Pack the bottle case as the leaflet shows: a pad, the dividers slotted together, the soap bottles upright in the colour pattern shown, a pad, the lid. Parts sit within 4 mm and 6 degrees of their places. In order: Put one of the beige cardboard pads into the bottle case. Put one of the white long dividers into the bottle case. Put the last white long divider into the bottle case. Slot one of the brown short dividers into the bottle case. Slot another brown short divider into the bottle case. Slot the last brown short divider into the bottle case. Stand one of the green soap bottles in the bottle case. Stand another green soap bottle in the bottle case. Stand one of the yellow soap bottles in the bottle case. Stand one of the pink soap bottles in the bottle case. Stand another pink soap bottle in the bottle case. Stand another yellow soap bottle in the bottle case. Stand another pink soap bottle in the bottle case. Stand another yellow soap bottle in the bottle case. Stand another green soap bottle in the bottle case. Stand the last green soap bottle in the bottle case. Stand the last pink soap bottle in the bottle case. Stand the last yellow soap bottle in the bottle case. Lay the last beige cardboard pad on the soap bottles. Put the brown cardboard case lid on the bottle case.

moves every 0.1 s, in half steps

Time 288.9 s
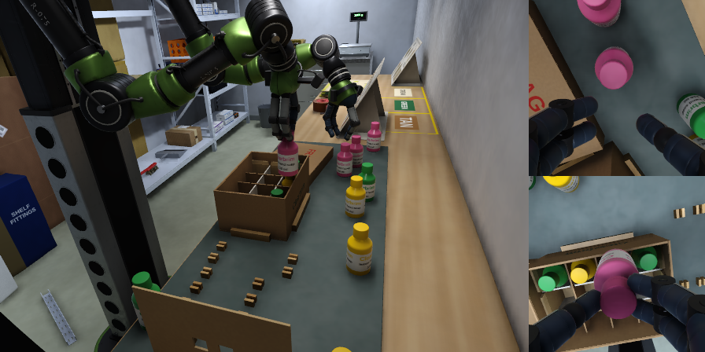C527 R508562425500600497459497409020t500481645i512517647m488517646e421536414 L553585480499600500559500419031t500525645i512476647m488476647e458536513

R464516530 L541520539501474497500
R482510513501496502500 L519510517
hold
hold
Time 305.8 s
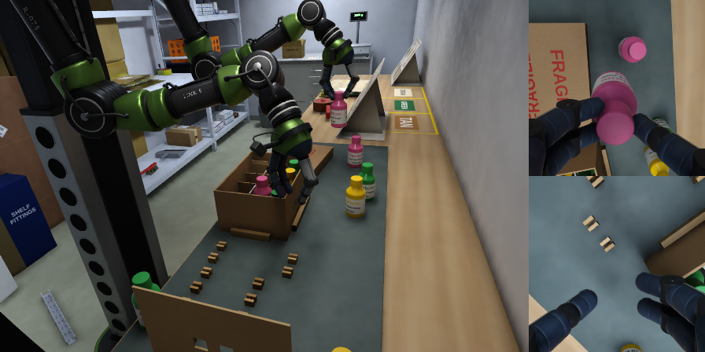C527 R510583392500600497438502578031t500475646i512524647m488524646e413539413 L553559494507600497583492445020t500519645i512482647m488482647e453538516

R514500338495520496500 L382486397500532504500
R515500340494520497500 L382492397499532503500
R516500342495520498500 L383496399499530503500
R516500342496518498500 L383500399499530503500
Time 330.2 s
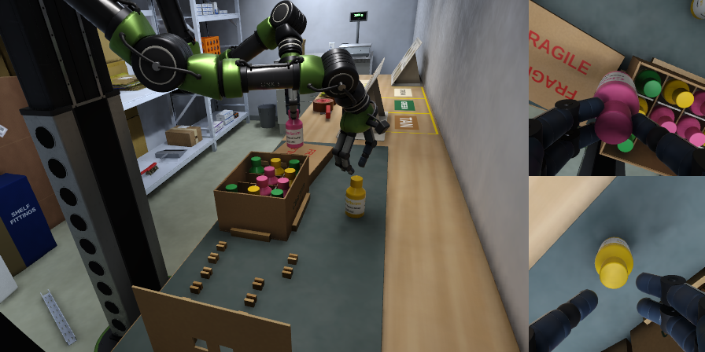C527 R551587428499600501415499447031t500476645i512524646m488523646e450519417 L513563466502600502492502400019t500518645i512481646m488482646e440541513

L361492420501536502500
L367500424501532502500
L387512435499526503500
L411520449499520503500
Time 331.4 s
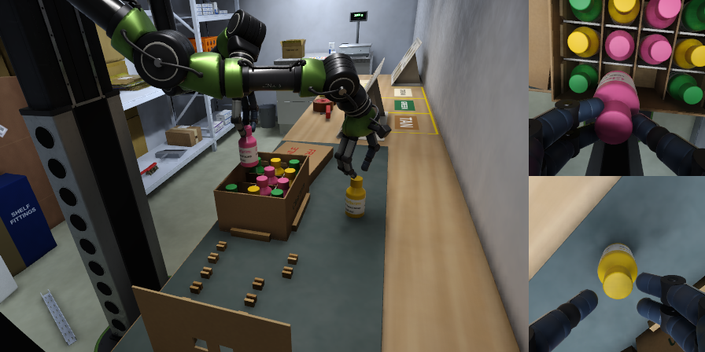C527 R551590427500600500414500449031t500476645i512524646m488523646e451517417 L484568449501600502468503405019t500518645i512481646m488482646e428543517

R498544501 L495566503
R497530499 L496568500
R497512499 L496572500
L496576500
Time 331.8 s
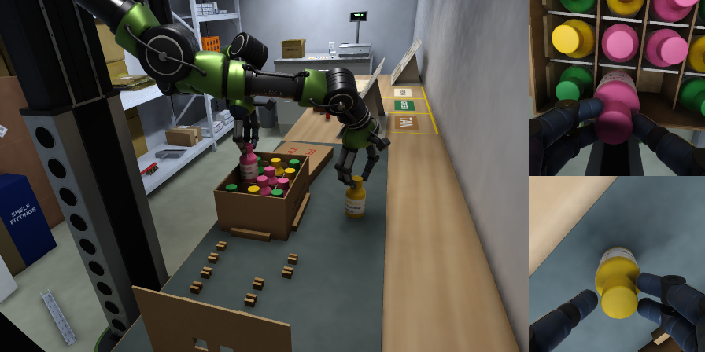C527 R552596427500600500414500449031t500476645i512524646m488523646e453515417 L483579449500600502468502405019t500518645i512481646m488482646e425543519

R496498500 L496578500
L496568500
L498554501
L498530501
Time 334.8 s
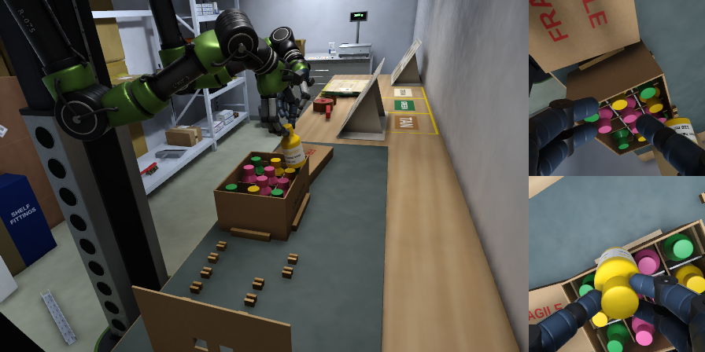C527 R506561433519598502440513421019t500482645i512519646m488518647e405541417 L517568485482586452570476432030t500524645i512477646m488477647e430543521

R357480519487454526500 L533502539
R369500517489462525500 L513502515498488504500
R399528513493474525500 L502500503
R435542507497486523500 L497500499
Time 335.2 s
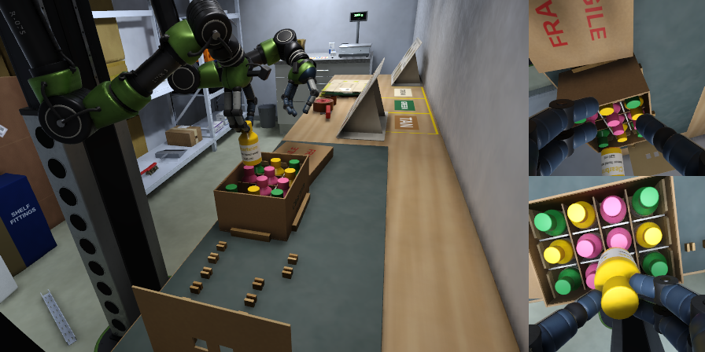C527 R486559436507600498458501409019t500482645i512519646m488518647e396543417 L522568490485583446578477442030t500524645i512477646m488477647e432543522

R467534503 L497500499502500499500
L499500498
hold
hold
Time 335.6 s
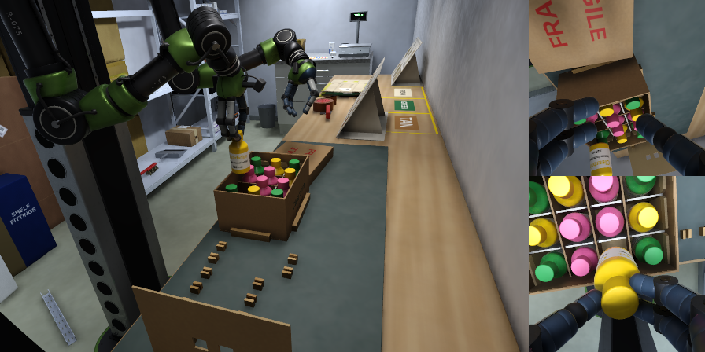C527 R480565437499600497461497408019t500482645i512519646m488518647e394543417 L522568490485583447578477442030t500524645i512477646m488477647e432543522

hold
R496520500501502502500
R497544502
R494562501
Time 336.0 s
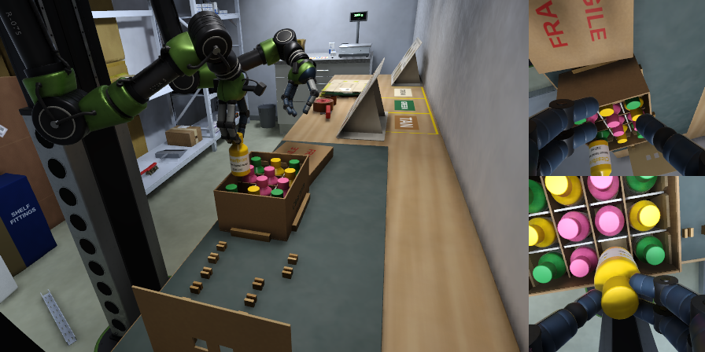C527 R480568437498600498461497408019t500482645i512519646m488518647e393543417 L522568490485583447578477442030t500524645i512477646m488477647e432543522

R494566501498500501500
R494568501
R497572502
R497578499
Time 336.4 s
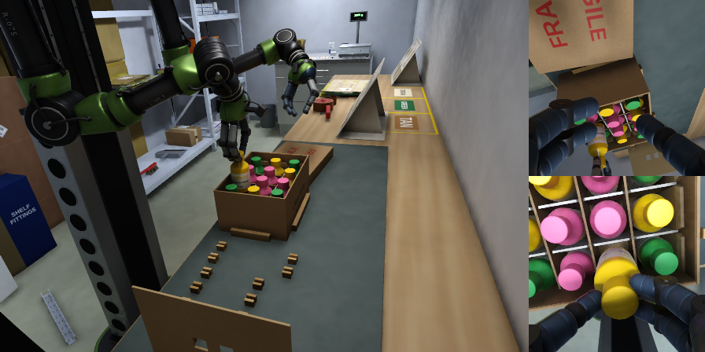C527 R479580437498600497461496408019t500482645i512519646m488518647e389543417 L522568490485583447578477442030t500524645i512477646m488477647e432543522

R497578499
R497568499
R497552499501500497500
R497532499
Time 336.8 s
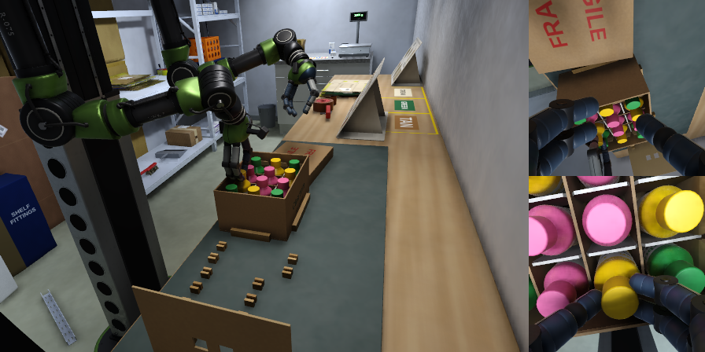C527 R479593437498600497461496408019t500482645i512519646m488518647e387543417 L522568490485583447578477442030t500524645i512477646m488477647e432543522

hold
hold
hold
hold
Rt500507498i500494498m500493498
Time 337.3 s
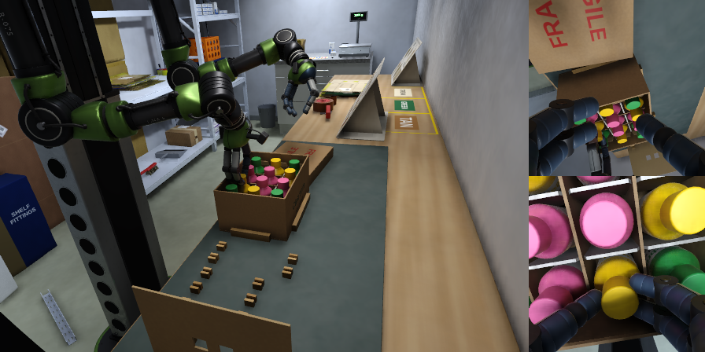C527 R479595437498600497461497408019t500482645i512519646m488518647e387543416 L522568490485583447578477442030t500524645i512477646m488477647e432543522

Rt500500501i500499500m500499500
Rt500499500i500502500m500502500
Rt500498500i500503500m500503500
Rt500497499i500504500m500504500
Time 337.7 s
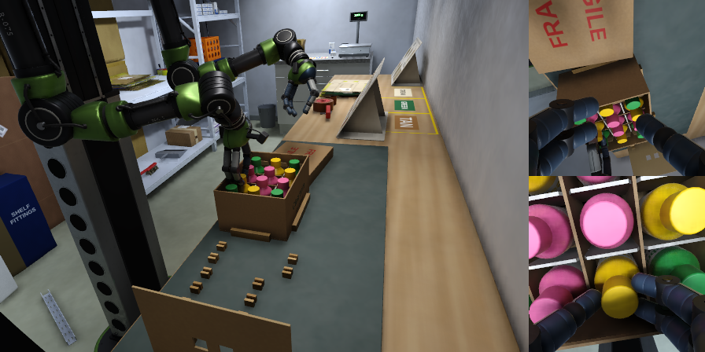C527 R479595437498600497461497408024t500480645i512521647m488520647e387543416 L522568490485583447578477442030t500524645i512477646m488477647e432543522

hold
hold
hold
R497484499501500497500t500498501
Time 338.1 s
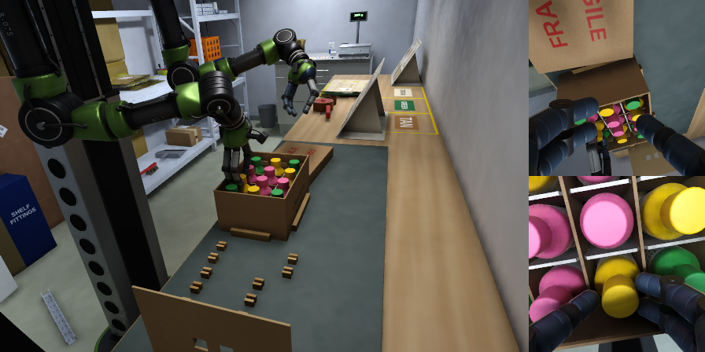C527 R479595437498600497461497408029t500477645i512523647m488523647e387543416 L522568490485583447578477442030t500524645i512477646m488477647e432543522

R496458498503500489500
R496440477506508474500
R494438446511518455500
R492452413511530439500
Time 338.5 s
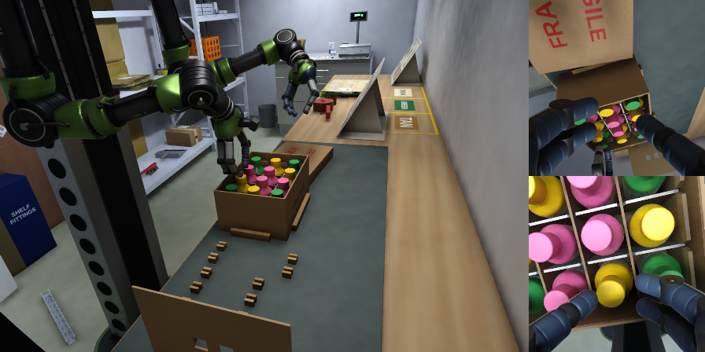C527 R479585432516599501456509411031t500476646i512523647m488523647e379543416 L522568490485583447578477442030t500524645i512477646m488477647e432543522

R492470389509542431500
R494486377502550430500
R498498370492556433500
R498506368481558437500
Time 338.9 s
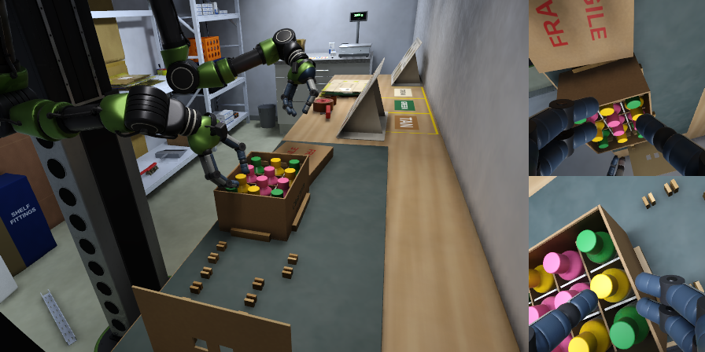C527 R480582411554584492440531426031t500476646i512523647m488523647e358538423 L522568490485583447578477442030t500524645i512477646m488477647e432543522

R500512367469562442500
R499514372462560453500
R497518385461556467500
R497518398462550478500
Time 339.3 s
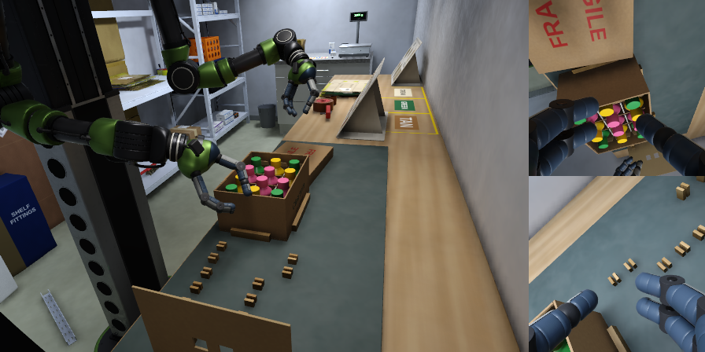C527 R481584391566564460428536440031t500476646i512523647m488523647e351536427 L522568490485583447578477442030t500524645i512477646m488477647e432543522

R499522397459552489500
R500528387455560498500
R505528380451566507500
R506530377453570518500
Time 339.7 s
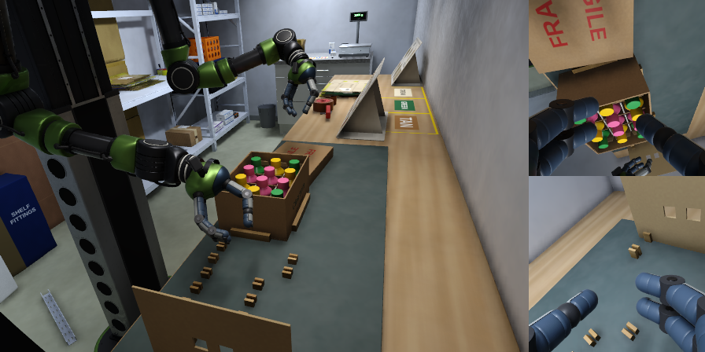C527 R482588368545545422410525463031t500476646i512523647m488523647e359539423 L522568490485584447578477442030t500524645i512477646m488477647e432543522

R505532380458572531500
R503534383466572542500
R503534392476568551500
R504532397483564556500
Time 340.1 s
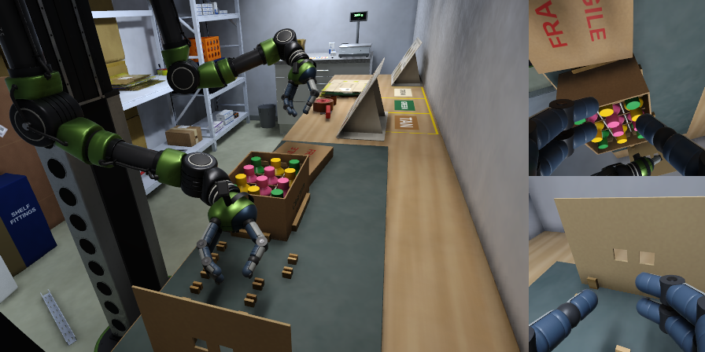C527 R481594347499532405400497500031t500476646i512524647m488523647e382543417 L522568490485584447578477442030t500524645i512477646m488477647e432543522

R503528411492556555500
R501524428498546549500
R498518453500530537500
R497508474502516520500
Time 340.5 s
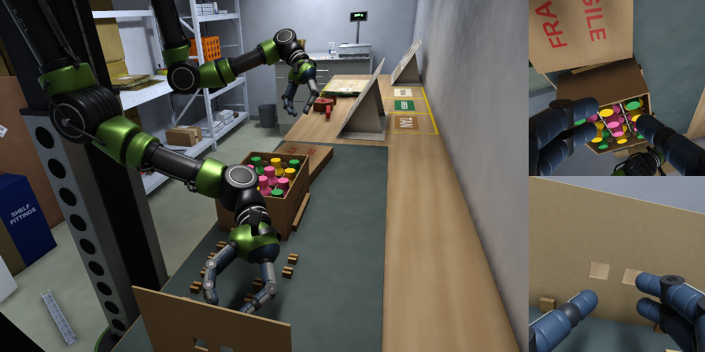C527 R481598336469525408407472524031t500476646i512524647m488523647e407541411 L522568490485584447578477442030t500524645i512477646m488477647e432543522

hold
R497498499501502502500
hold
hold
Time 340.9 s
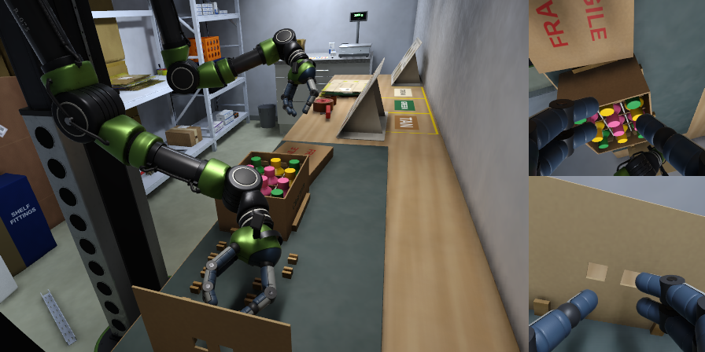C527 R481598335465524409409469527031t500476646i512524647m488523647e409540410 L522568490485583447578477442030t500524645i512477646m488477647e432543522

hold
hold
hold
R498500501
hold
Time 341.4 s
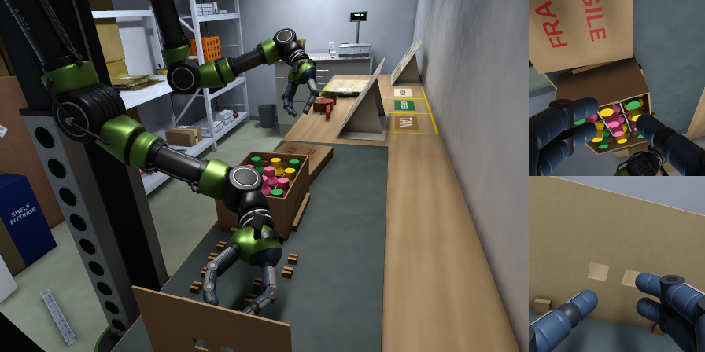C527 R481598335465524409409469527031t500476646i512524647m488523647e410540410 L522568490485583447578477442030t500524645i512477646m488477647e432543522

R500500500
hold
hold
hold
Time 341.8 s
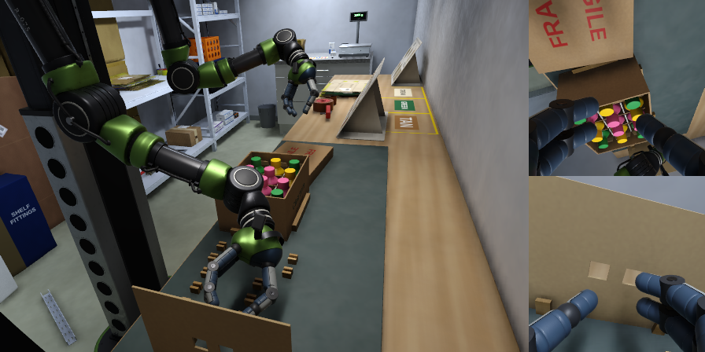C527 R481598335465524409409469527031t500476646i512524647m488523647e410540410 L522568490485583447578477442030t500524645i512477646m488477647e432543522

R497498499t500505500i500494500m500495499
Ri500489497
Ri500489497
Rt500502500i500489496m500498500
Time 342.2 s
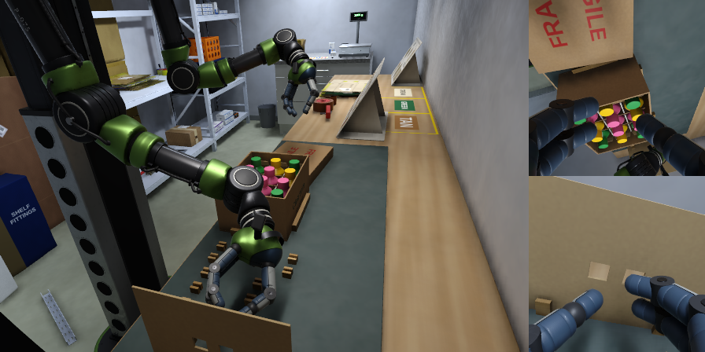C527 R481598335465524409409469527019t500480646i512514644m488519646e410540410 L522568490485583447578477442030t500524645i512477646m488477647e432543522

Ri500489496
Ri500489495
Ri500490495
Ri500490494
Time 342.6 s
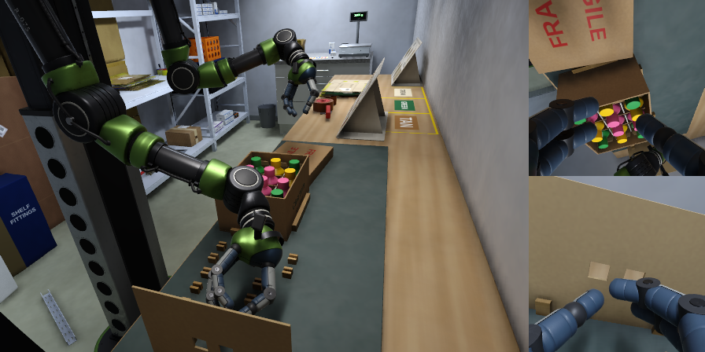C527 R481598335465524409409469527012t500481646i512502639m488518646e410540410 L522568490485583447578477442030t500524645i512477646m488477647e432543522

Ri500490494
Ri500491494
Ri500491493
Ri500492494
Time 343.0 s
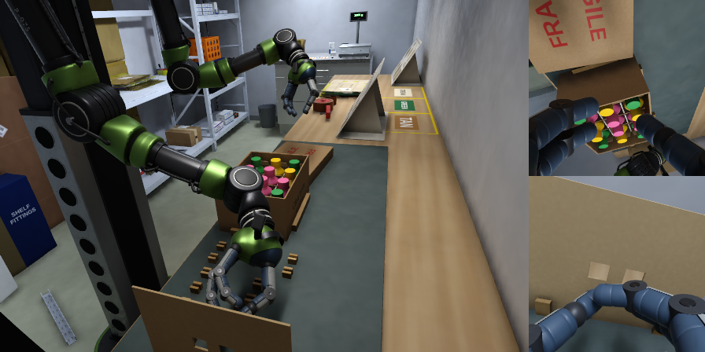C527 R481598335465524409409469527007t500481646i512491631m488518646e410540410 L522568490485583447578477442030t500524645i512477646m488477647e432543522

Ri500494495
Ri500496495
hold
Ri500498496
R497498502i500499496
Ri500499497
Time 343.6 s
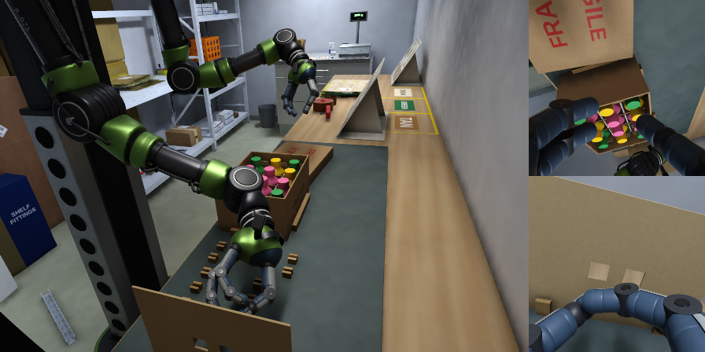C527 R481598335465524409409469527004t500481646i512485625m488518646e410540410 L522568490485583447578477442030t500524645i512477646m488477647e432543522

hold
R497498499
hold
hold
R492504477
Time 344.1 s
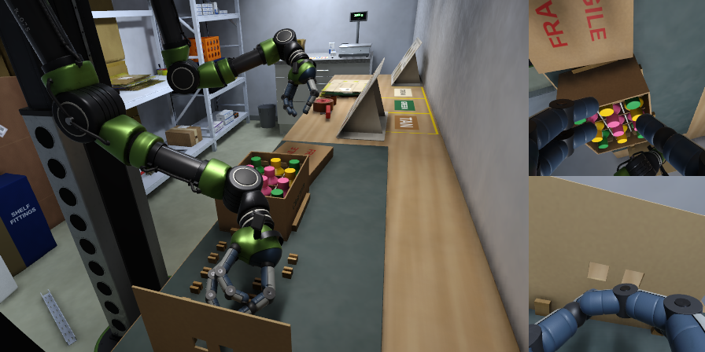C527 R481598335465524409409469527004t500481646i512485623m488518646e410540410 L522568490485583447578477442030t500524645i512477646m488477647e432543522

R483510454
R479510443
R479506447
R483502457
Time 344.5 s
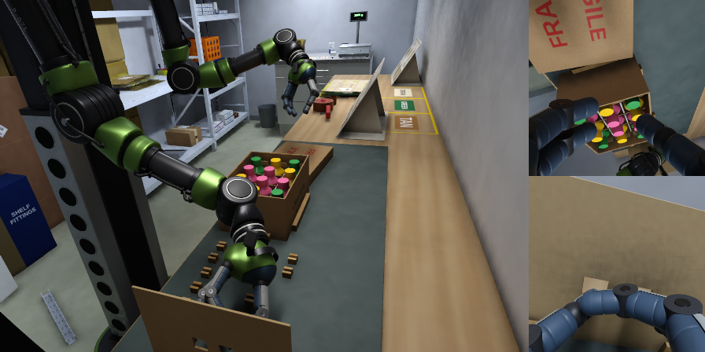C527 R478600326465524409409469527004t500481646i512485623m488518646e410540408 L522568490485583447578477442030t500524645i512477646m488477647e432543522

R486500467
R490498478
hold
hold
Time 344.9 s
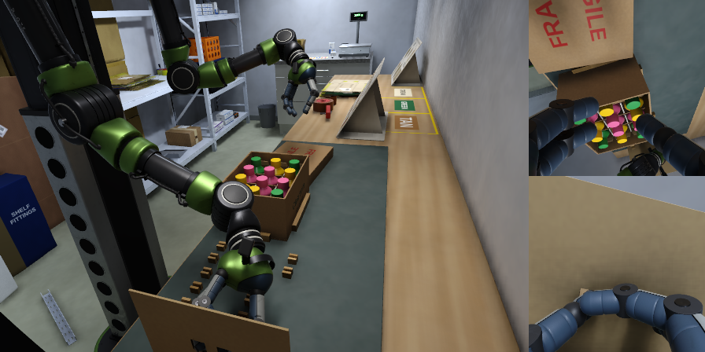C527 R477600322465524409409469527003t500481646i512485623m488517646e410540407 L522568490485583447578477442030t500524645i512477646m488477647e432543522

Rm500502501
Rm500503502
Rt500507500m500497501
Rt500506500m500494499
Rt500506500m500494499
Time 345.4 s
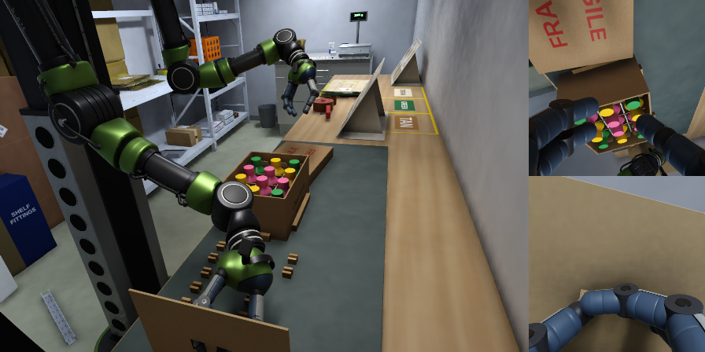C527 R477600322465524409409469527000t500484646i512485623m488515647e410540407 L522568490485583447578477442030t500524645i512477646m488477647e432543522

Rt500506499
Rt500508498m500495499
Rt500509497
Rt500510496
Rm500494499
Rt500509496
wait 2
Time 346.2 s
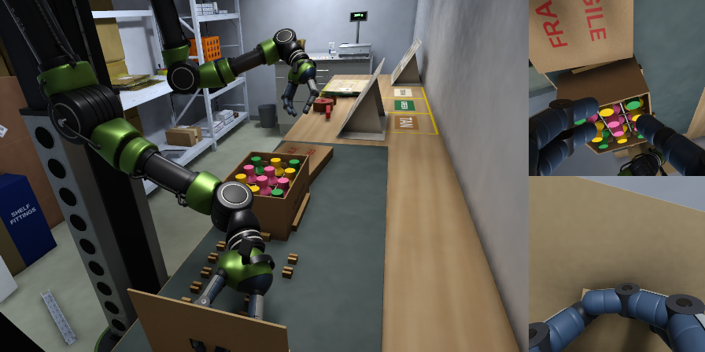C527 R477600322465524409409469527000t500487645i512486624m488515648e410540407 L522568490485583447578477442030t500524645i512477646m488477647e432543522

R498478501 Lt500509500i500491500m500491500
R498456501 Lt500517500i500483500m500483500
R499438503500498496500 Lt500524500i500476500m500476500
R498434508497494490500 Lt500522500i500478500m500478500
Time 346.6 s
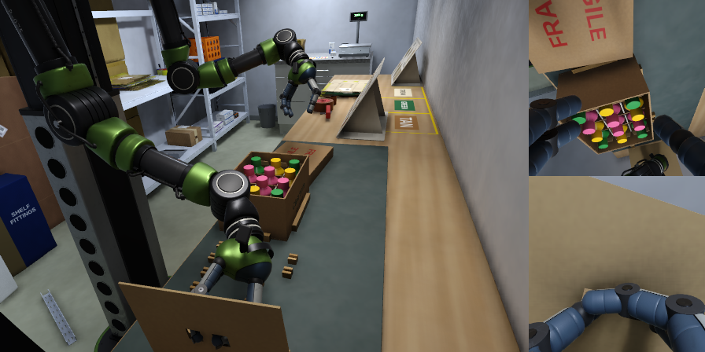C527 R477593322466525409408470526000t500487645i512486624m488516648e406541408 L522568490485583447578477442067t500543646i512459647m488459647e432543522

R500434528493482476500 Li500485500
R502436552491470464500
R505438578493458456500
R506438596495448455500
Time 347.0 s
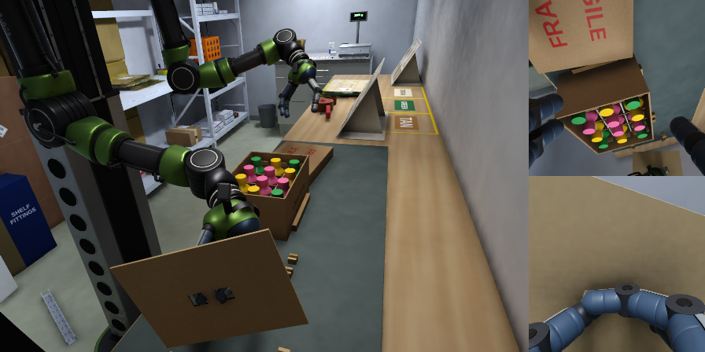C527 R478582332489527404401491509000t500487645i512486624m488516648e391543415 L522568490485583447578477442087t500553645i512449647m488449647e432543522

R507442606500440456500
R508448608505436460500
R509456601507440468500
R508464592510446476500
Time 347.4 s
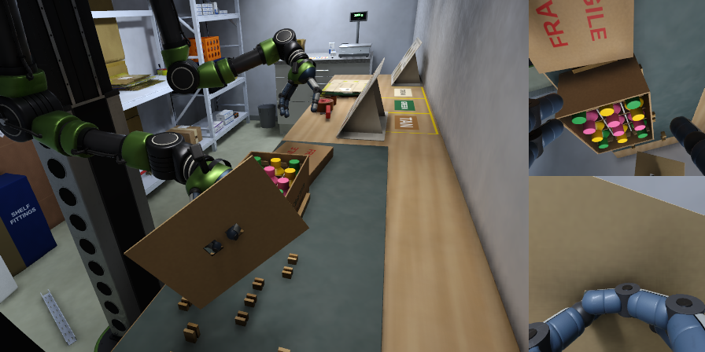C527 R481573350529528408405514474000t500487645i512486624m488516648e370541422 L522568490485583447578477442087t500553645i512448647m488448647e432543522

R509468585511450482500
R510468595516446488500
R514464609521438493500
R515460625524432498500
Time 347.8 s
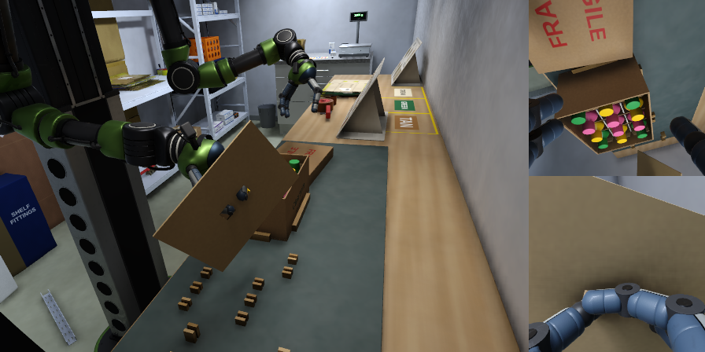C527 R484568365556532423417524450000t500488645i512486624m488516648e358538426 L522568490485583447578477442087t500553645i512448647m488448647e432543522

R517462631525428507500
R518468633523428517500
R518476630522430527500
R520482629517432534500
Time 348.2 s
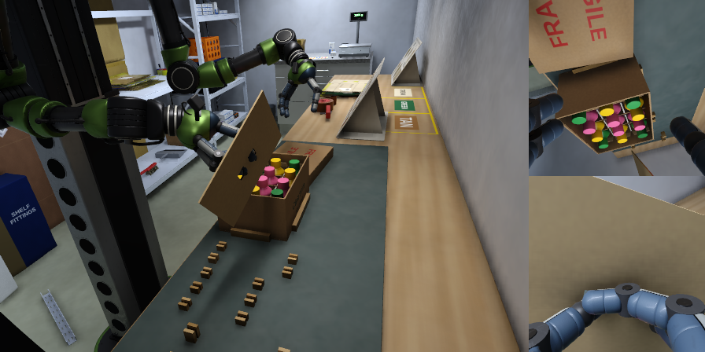C527 R488562391579548462445528421000t500488645i512486624m488516648e353536429 L522568490485583447578477442087t500553645i512448647m488448647e432543522

R521486626514434540500
R520494624506438547500
R519500623501440550500
R520510620494444554500
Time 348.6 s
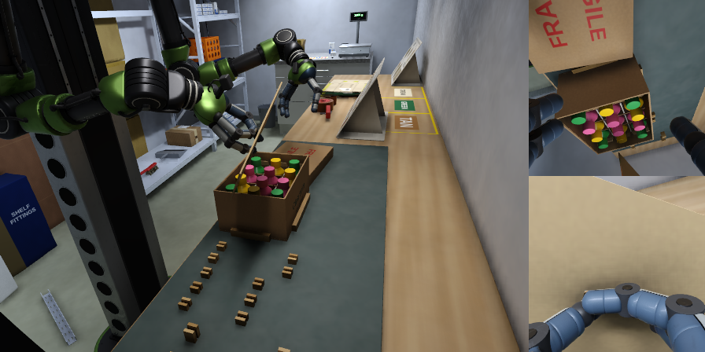C527 R491561411574567489468520407000t500488645i512486624m488516648e362540423 L522568490485584447578477442087t500553645i512448647m488448647e432543522

R520520617490450556500
R520536608484456562500
R519550598482462565500
R517562578481472568500
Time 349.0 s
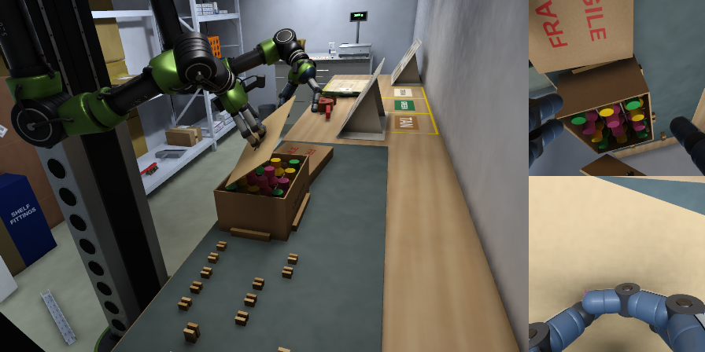C527 R495568433543590500493503400000t500488645i512486624m488516648e383543417 L522568490485584447578477442087t500553645i512448647m488448647e432543522

R514568557480480566500
R509564536481488559500
R505554520484492548500
R500534509490496531500
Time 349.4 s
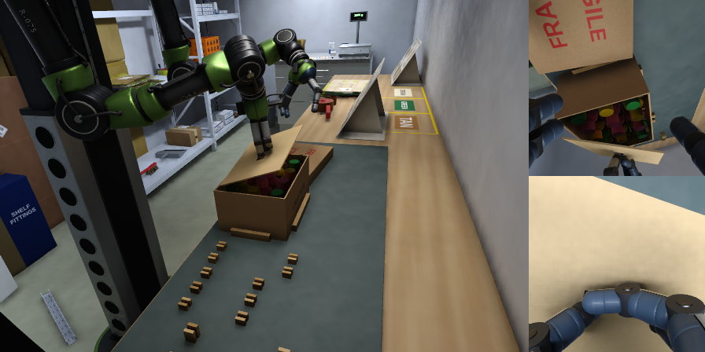C527 R496580439511599491501491400000t500488645i512486624m488516648e405541418 L522568490485583447578477442087t500553645i512448647m488448647e432543522

hold
hold
hold
hold
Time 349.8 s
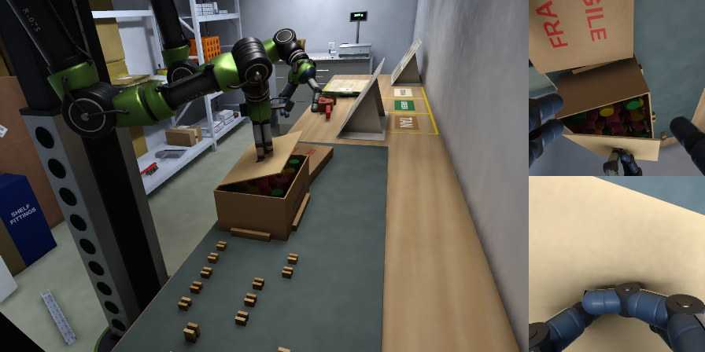C527 R496581439507599490502490401000t500488645i512486624m488516648e408541419 L522568490485583447578477442087t500553645i512448647m488448647e432543522

R502510499496500505500
R504518500493500511500
R504522500491500512500
R503520501491500512500
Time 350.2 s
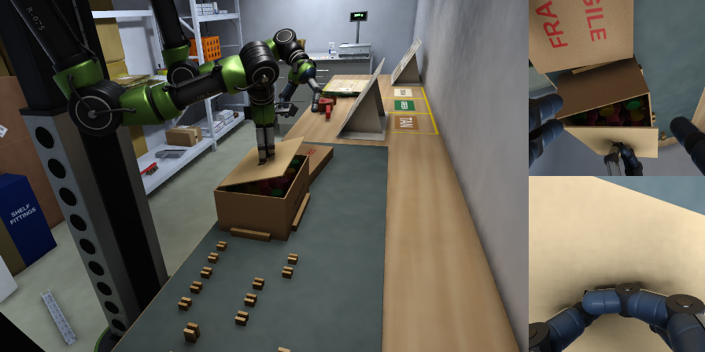C527 R497583439502599487503487401000t500488645i512486624m488516648e411540419 L522568490485583447578477442087t500553645i512448647m488448647e432543522

R500520500494500510500
R500518500499500507500
R497516499501500506500
R495512498504500507500
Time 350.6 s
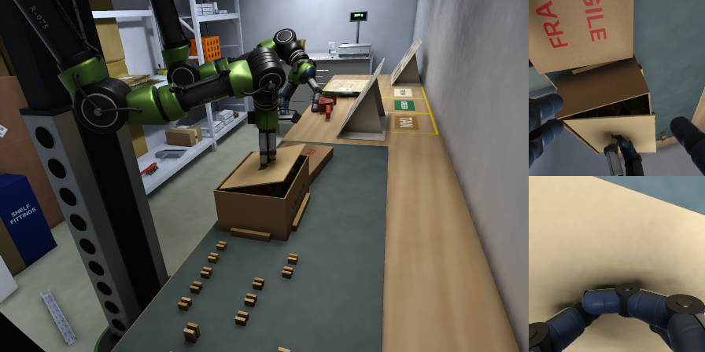C527 R497587439496599485504485401000t500488645i512486624m488516648e414539420 L522568490485583447578477442087t500553645i512448647m488448647e432543522

R493508499504500507500
R493506499504500507500
R494506501501500506500
R496504500501500506500
